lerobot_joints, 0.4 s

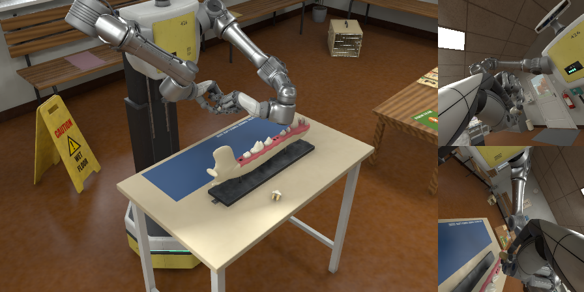R joints 118 68 -129 120 -151 -28 -150, 481 -103 299, 32 46 -83, -38 86 33, 11, tips 15 30 134, 17 66 136, 7 48 72, -11 45 64. L joints 58 17 -38 70 147 -92 -62, 492 -100 295, -74 -47 -48, 26 47 -85, 4, tips 16 -36 134, 17 -64 135, 7 -48 73, -11 -44 64. Torso joints 805. Base. Camera 1480 -1031 1064, -60 56 -57, 69 72 -1
{"right_j1.pos": 118.1, "right_j2.pos": 68.0, "right_j3.pos": -129.4, "right_j4.pos": 120.5, "right_j5.pos": -150.6, "right_j6.pos": -28.1, "right_j7.pos": -150.1, "right_grip.pos": 10, "right_thumb_x.pos": 15.2, "right_thumb_y.pos": 30.3, "right_thumb_z.pos": 134.0, "right_index_x.pos": 16.8, "right_index_y.pos": 66.5, "right_index_z.pos": 135.6, "right_middle_x.pos": 7.0, "right_middle_y.pos": 48.0, "right_middle_z.pos": 71.8, "right_ring_x.pos": -10.9, "right_ring_y.pos": 44.6, "right_ring_z.pos": 64.3, "left_j1.pos": 57.9, "left_j2.pos": 16.5, "left_j3.pos": -38.3, "left_j4.pos": 69.6, "left_j5.pos": 146.6, "left_j6.pos": -91.6, "left_j7.pos": -62.3, "left_grip.pos": 3, "left_thumb_x.pos": 16.2, "left_thumb_y.pos": -35.9, "left_thumb_z.pos": 134.0, "left_index_x.pos": 16.9, "left_index_y.pos": -63.9, "left_index_z.pos": 135.4, "left_middle_x.pos": 7.1, "left_middle_y.pos": -47.6, "left_middle_z.pos": 72.6, "left_ring_x.pos": -10.6, "left_ring_y.pos": -43.9, "left_ring_z.pos": 64.4, "t1.pos": 805.0, "forward.pos": 0.0, "left.pos": 0.0, "turn_left.pos": 0.0}

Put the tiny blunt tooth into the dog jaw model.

{"right_j1.pos": 118.6, "right_j2.pos": 68.1, "right_j3.pos": -129.6, "right_j4.pos": 120.5, "right_j5.pos": -150.7, "right_j6.pos": -28.3, "right_j7.pos": -149.7, "right_grip.pos": 19, "right_thumb_x.pos": 14.2, "right_thumb_y.pos": 24.0, "right_thumb_z.pos": 133.9, "right_index_x.pos": 15.8, "right_index_y.pos": 75.1, "right_index_z.pos": 135.7, "right_middle_x.pos": 6.9, "right_middle_y.pos": 48.1, "right_middle_z.pos": 73.9, "right_ring_x.pos": -10.9, "right_ring_y.pos": 43.6, "right_ring_z.pos": 66.3, "left_j1.pos": 58.0, "left_j2.pos": 16.6, "left_j3.pos": -38.2, "left_j4.pos": 69.8, "left_j5.pos": 146.7, "left_j6.pos": -91.5, "left_j7.pos": -62.0, "left_grip.pos": 0, "left_thumb_x.pos": 17.2, "left_thumb_y.pos": -46.0, "left_thumb_z.pos": 131.0, "left_index_x.pos": 18.7, "left_index_y.pos": -52.4, "left_index_z.pos": 131.7, "left_middle_x.pos": 7.2, "left_middle_y.pos": -48.7, "left_middle_z.pos": 67.7, "left_ring_x.pos": -10.6, "left_ring_y.pos": -45.7, "left_ring_z.pos": 60.4, "t1.pos": 805.0, "forward.pos": 0.0, "left.pos": 0.0, "turn_left.pos": 0.0}
